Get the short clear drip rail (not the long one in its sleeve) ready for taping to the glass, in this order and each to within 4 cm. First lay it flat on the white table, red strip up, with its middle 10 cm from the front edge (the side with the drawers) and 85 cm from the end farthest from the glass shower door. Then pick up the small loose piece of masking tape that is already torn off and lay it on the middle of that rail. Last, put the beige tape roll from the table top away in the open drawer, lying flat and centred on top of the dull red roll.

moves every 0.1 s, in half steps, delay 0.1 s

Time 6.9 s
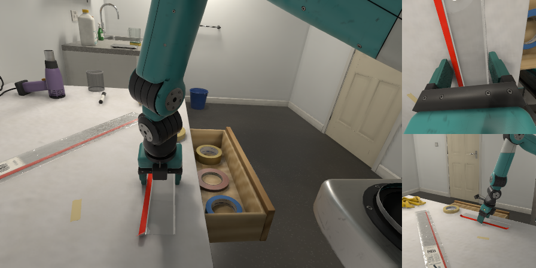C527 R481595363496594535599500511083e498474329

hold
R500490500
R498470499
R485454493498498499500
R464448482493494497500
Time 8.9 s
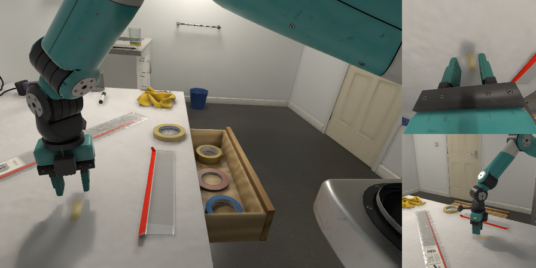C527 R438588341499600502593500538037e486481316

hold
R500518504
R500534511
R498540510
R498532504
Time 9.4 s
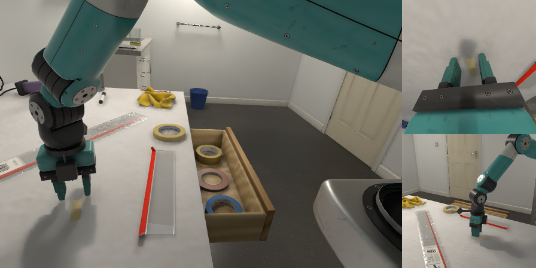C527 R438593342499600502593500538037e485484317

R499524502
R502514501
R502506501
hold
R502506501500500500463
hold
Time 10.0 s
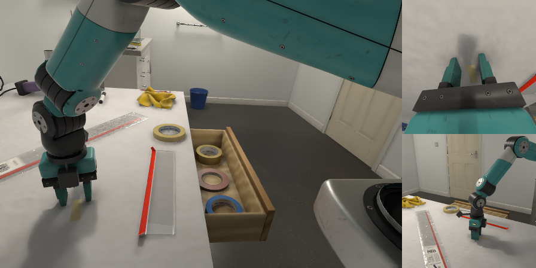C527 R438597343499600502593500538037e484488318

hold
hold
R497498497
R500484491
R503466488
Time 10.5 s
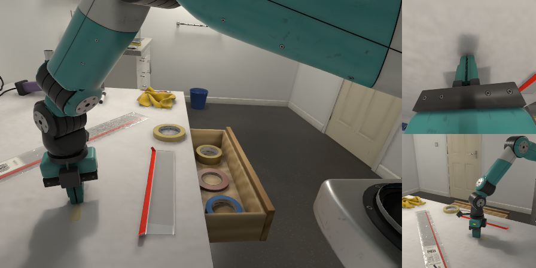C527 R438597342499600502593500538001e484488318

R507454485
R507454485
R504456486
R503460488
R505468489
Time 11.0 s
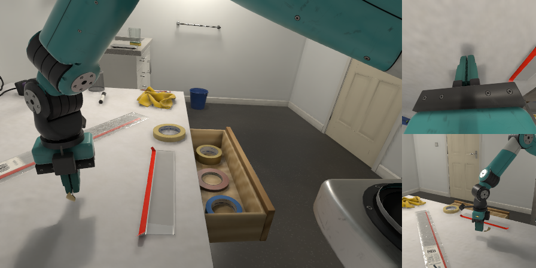C527 R439585339499600502593500538001e487478315

R503478493
hold
hold
hold
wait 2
R517500510500502500500
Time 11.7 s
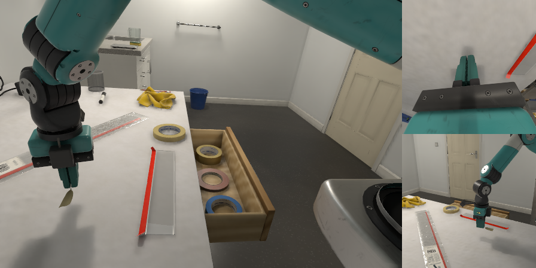C527 R440581338499600502593500538001e489474314

R537500521502506501500
R554498531502512501500
R564500538503514499500
R576500546503516499500
R583500549502518501500
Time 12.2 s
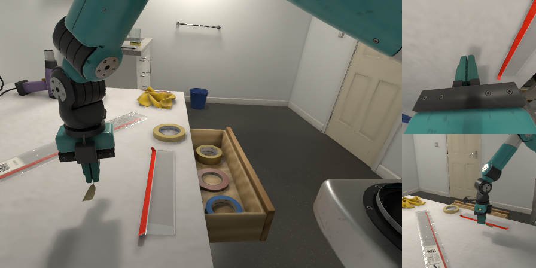C527 R450581344499600504595500531001e493470318

R589500551502520501500
R587500550502518501500
R584502551503516499500
R580506552503514499500
R561522550
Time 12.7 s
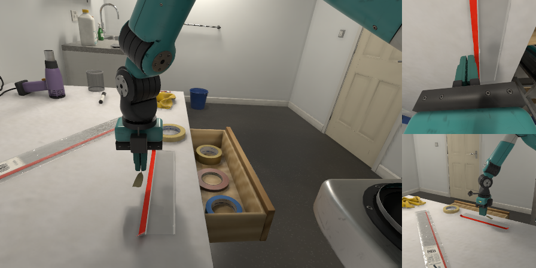C527 R473582357499600506599500515001e504465328

R539536544500504500500
R516546533
R504546524
R498542514
R499530508500500500512
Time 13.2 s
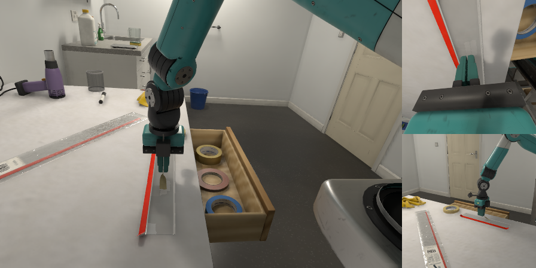C527 R482591368500600506599500511001e507472337

R498516504
hold
hold
hold
hold
R500502500500500515500
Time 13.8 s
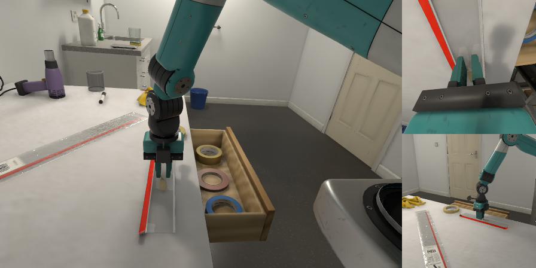C527 R482595369500600506599500511013e506476339

R500504500498500530513
R498502499498500523500
R490502498499500508519
R482502496
R484502497500500500514
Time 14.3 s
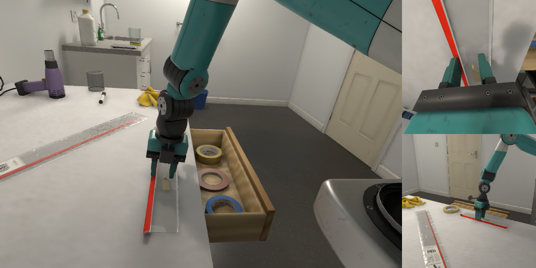C527 R481595369486599505598514511042e510475342

R482502496
R486502496
R488502497
R495500498
R498490499
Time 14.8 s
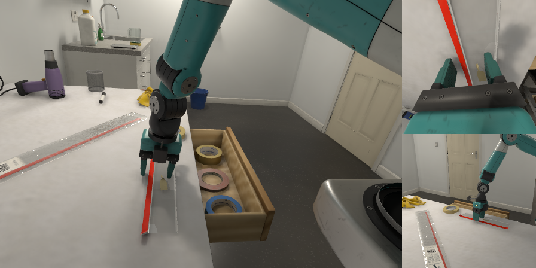C527 R477595368486599505598513511056e508475340

R498478499
R500474500
R500478500
R500488500
hold
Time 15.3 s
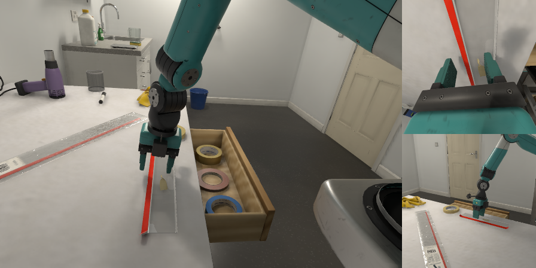C527 R477590368486599505598514511056e509472339

hold
R500486513503500499500
R502472529505500498500
R502464549508500497500
R502468564511502496489
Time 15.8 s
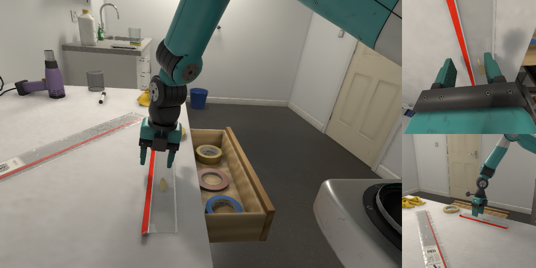C527 R477587371486599507598513511056e510470339

R502476582511502494500
R503488596513500495490
R503500600513500495500
R503504600514502493491
R503508600514502493500
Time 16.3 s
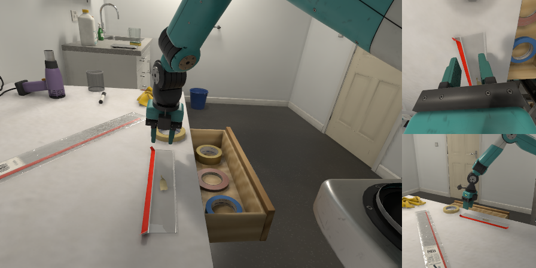C527 R478582393491598517599508512037e513474343

R504506596515500496496
R502506587513500495500
R502504578511502496500
R501506566508502497500
R501504555507500499500
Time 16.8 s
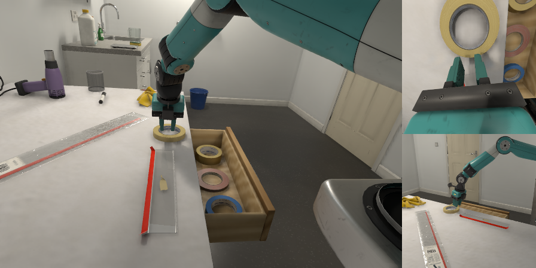C527 R478583418496596528599501511023e513488351

R499504541
R501500531
R500500515
R500500504
hold
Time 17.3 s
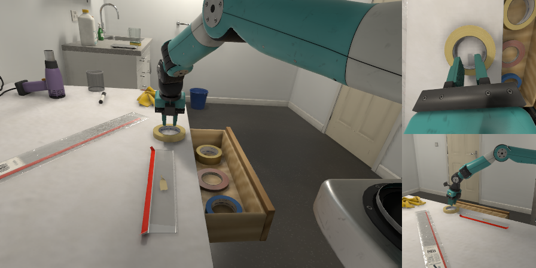C527 R478584428496595530599500511023e513498354

hold
R499514506
R499530513
R501540512
R499538506
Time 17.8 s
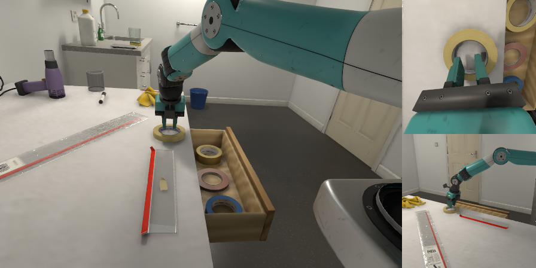C527 R478588430496595531599500511023e513502355

R499534502
R500528500500500500531
R500514500
hold
hold
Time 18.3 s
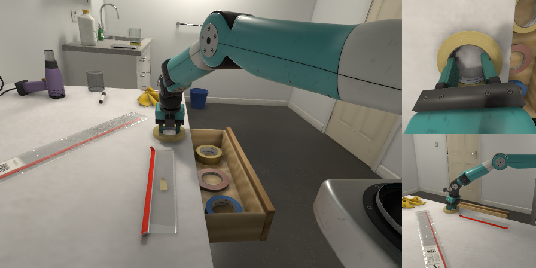C527 R478595430496595530599500511046e513510356

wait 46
R500496500
R500480500
R500464500
R500460500
R500468500
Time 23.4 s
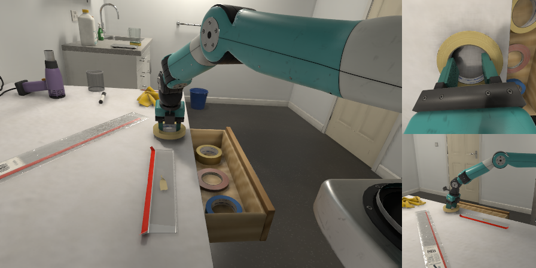C527 R478591430496595531599500511047e513506355

R500480500
hold
hold
hold
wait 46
R519498493500502500500
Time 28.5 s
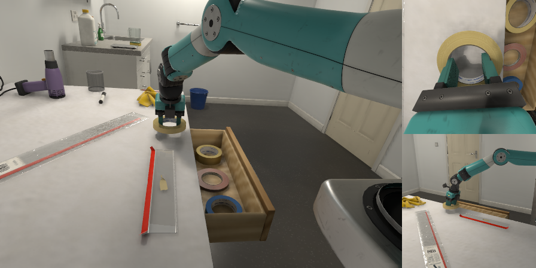C527 R478587430497595531599500511047e513503355

R542496486
R562494480500504500500
R573494474500506500500
R587492469500508500500
R595492466500510500500
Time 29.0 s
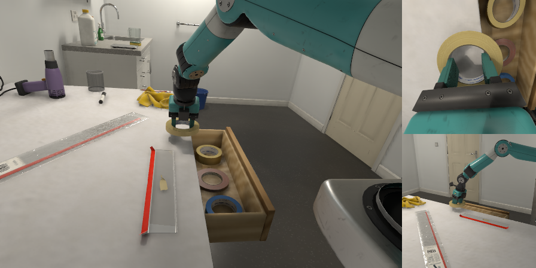C527 R492586426498595531600500507047e519491355

R595496466500508500500
R594502468498508499500
R588526470
R571554475
R542578484500502500500
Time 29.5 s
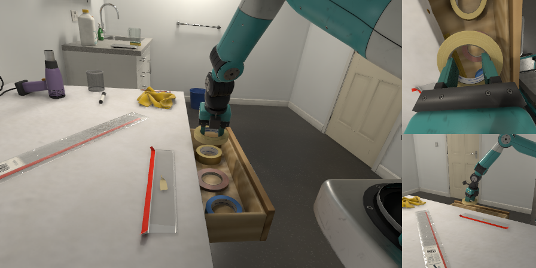C527 R517589417500595531600500501047e531479356

R520592494
R503592497
R501582498
R500568500
R500558500
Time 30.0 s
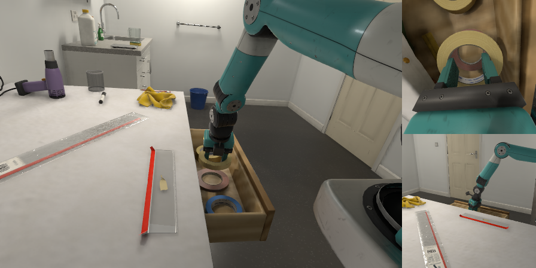C527 R521612416500595531600500500047e532495362

R500540500
R500532500
R500516500
hold
R500498500
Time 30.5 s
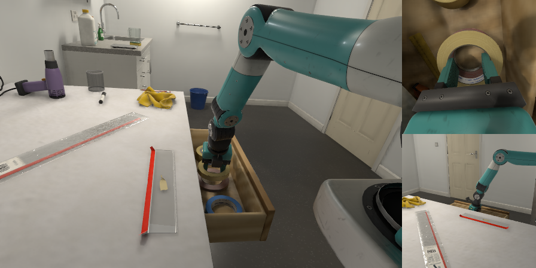C527 R521621416500595531600500500047e531505364

hold
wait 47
R500514500
R498530499
R499536497
R498528499
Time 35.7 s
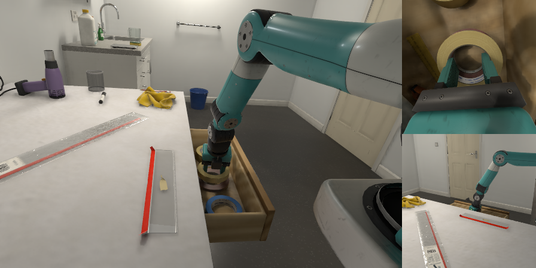C527 R521624416500595531600500500048e531508364

R500520500
R500512500
R501506498
hold
hold
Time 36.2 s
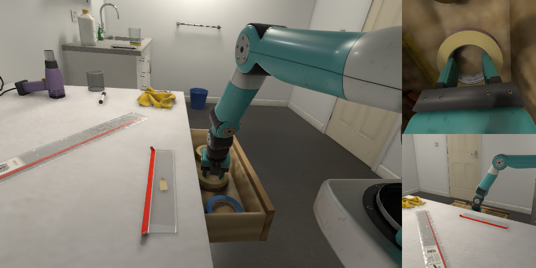C527 R520629416500595531600500500048e531513364

hold
hold
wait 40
R500500500500500500490
R500500500500500500490
R500500500500500500490
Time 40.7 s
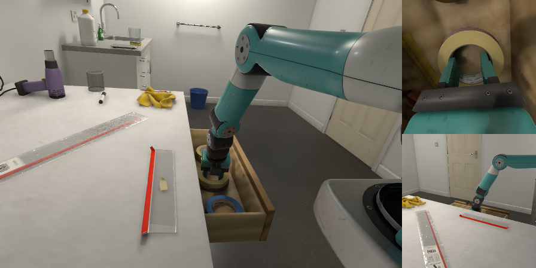C527 R520629416500595531600500501038e531513364

R500484500500500500494
R500462500
R501438503
R500422500500500500513
R500410500
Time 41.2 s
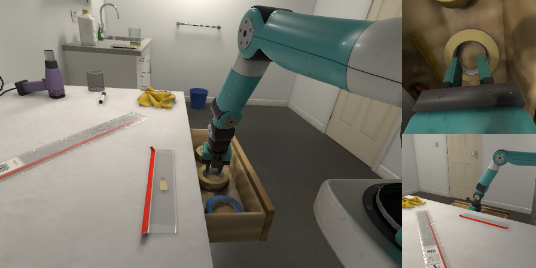C527 R520619416499595531600500501032e531506364

R500402500500500500527
R500402500
R500410500498500499513
R500424500
R500438500500500500503
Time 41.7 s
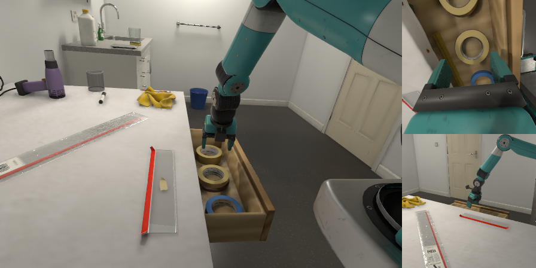C527 R520595416500595531600500501077e533484359

R500452500
R500464500
R500478500
hold
hold
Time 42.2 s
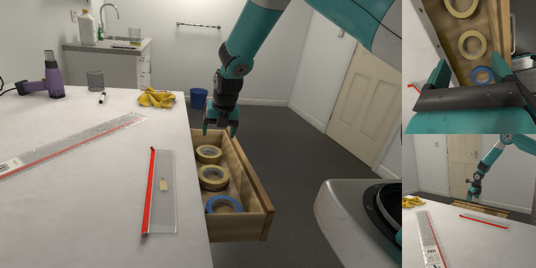C527 R520585416499595531600500501080e534475355

hold
hold
hold
hold
hold
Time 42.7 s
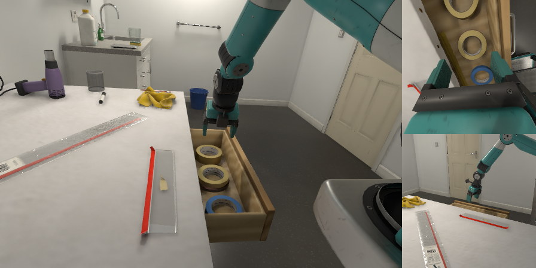C527 R520585416500595531600500501080e534475355

hold
hold
hold
hold
hold
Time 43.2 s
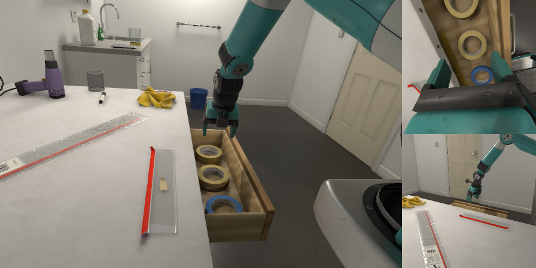C527 R520585416500595531600500501080e534475355

done
